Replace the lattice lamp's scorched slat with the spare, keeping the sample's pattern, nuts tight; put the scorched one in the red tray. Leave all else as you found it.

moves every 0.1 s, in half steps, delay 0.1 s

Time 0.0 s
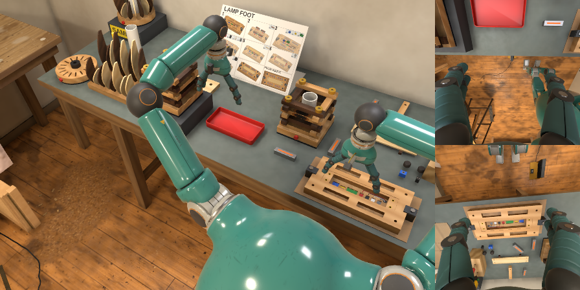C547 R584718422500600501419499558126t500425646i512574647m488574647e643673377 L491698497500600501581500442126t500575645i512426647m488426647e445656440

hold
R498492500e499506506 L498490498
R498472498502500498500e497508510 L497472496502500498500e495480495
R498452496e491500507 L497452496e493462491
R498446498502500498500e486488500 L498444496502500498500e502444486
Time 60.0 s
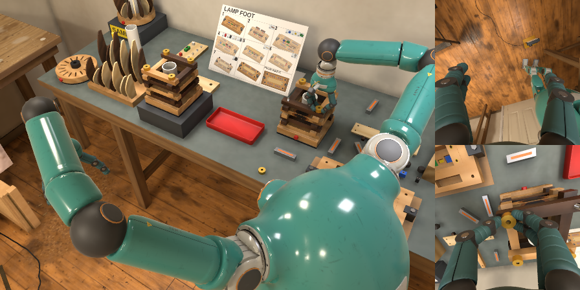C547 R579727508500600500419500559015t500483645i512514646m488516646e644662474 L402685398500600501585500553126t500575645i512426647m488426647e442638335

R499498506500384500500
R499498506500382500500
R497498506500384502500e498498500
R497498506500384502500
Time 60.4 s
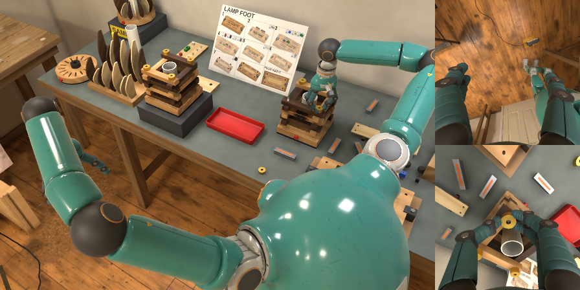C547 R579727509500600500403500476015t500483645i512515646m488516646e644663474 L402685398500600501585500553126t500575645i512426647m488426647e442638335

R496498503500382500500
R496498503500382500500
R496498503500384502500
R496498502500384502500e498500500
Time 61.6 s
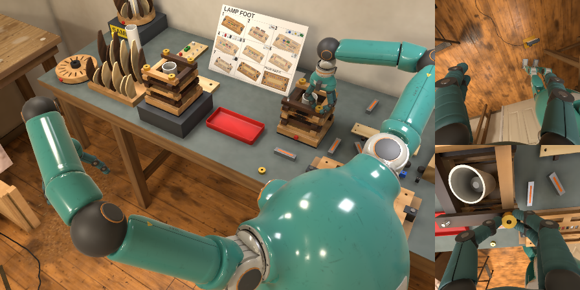C547 R578727509500600500582500442018t500483645i512516647m488518647e644663475 L402685398500600501585500553126t500575645i512426647m488426647e442638335

Rt500496500i500503500m500503500
Rt500495500i500506499m500505499
Ri500506499
R500500498500506500500m500501500
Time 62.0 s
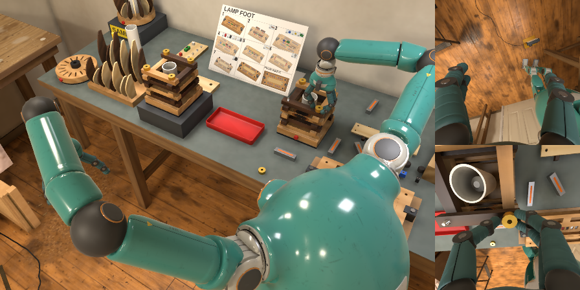C547 R578727509500600500582500442026t500478645i512520647m488522647e644663475 L402685398500600501585500553126t500575645i512426647m488426647e442638335

R502498500500516500500t500499500i500501500
R502498500500552500500
R502498500500590500500
R502498500500610498500
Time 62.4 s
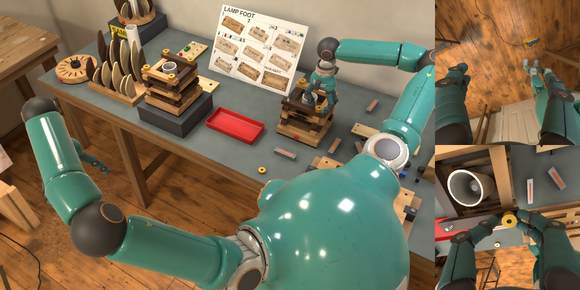C547 R578727509500600500570500428030t500476645i512524646m488523647e644663474 L402685398500600501585500553126t500575645i512426647m488426647e442638335

R500498502500614498500e496492498
R500498502500616500500
R502498500500616500500
R502500498500616500500
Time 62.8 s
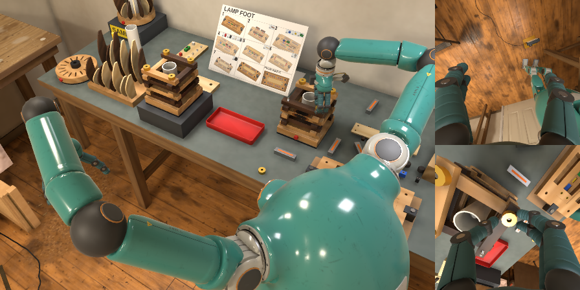C547 R578726510500600500494500400030t500476645i512523646m488523647e644663474 L402685398500600501585500553126t500575645i512426647m488426647e442638335

R502500498500614498500
R502500500500614498500e498494498
R500502500500616500500
R498500498500614500500
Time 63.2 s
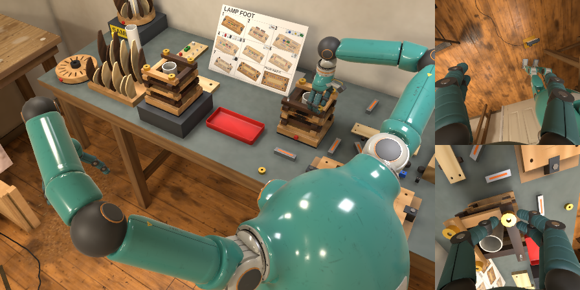C547 R579726509500600500420500440030t500476645i512523646m488523647e644662474 L402685398500600501585500553126t500575645i512426647m488426647e442638335

R500500498500614498500
R500500498500614498500
R500500498500616500500e500494496
R500500498502616500500
